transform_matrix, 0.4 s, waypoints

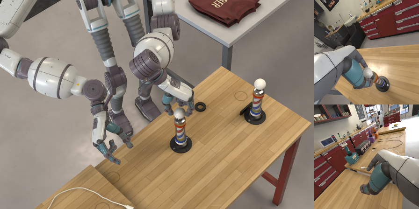R 740 -363 146, 68 36 -64, 47 -88 0, 38, tips 21 18 153, 21 98 155, 9 54 93. L 741 -111 213, 1 0 -100, -60 -80 -1, 26, tips 21 -24 154, 23 -86 156, 9 -55 93. Base. Camera 1676 -664 1565, -57 28 -77, 51 86 -6
right matrix: 0.563 0.468 0.681 0.740 0.299 -0.884 0.360 -0.363 0.770 0.000 -0.638 0.146; gripper: 0.038; thumb: 0.021 0.018 0.153; index: 0.021 0.098 0.155; middle: 0.009 0.054 0.093
left matrix: 0.799 -0.602 0.011 0.741 -0.602 -0.799 -0.002 -0.111 0.010 -0.005 -1.000 0.213; gripper: 0.026; thumb: 0.021 -0.024 0.154; index: 0.023 -0.086 0.156; middle: 0.009 -0.055 0.093
base: 0.000 0.000 0.000

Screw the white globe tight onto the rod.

right matrix: 0.564 0.469 0.680 0.740 0.300 -0.883 0.360 -0.362 0.769 0.001 -0.639 0.146; gripper: 0.039; thumb: 0.021 0.017 0.153; middle: 0.009 0.054 0.092
left matrix: 0.797 -0.604 0.009 0.741 -0.604 -0.797 0.005 -0.111 0.004 -0.009 -1.000 0.212; gripper: 0.007; thumb: 0.024 -0.045 0.149; index: 0.026 -0.066 0.150; middle: 0.009 -0.054 0.089
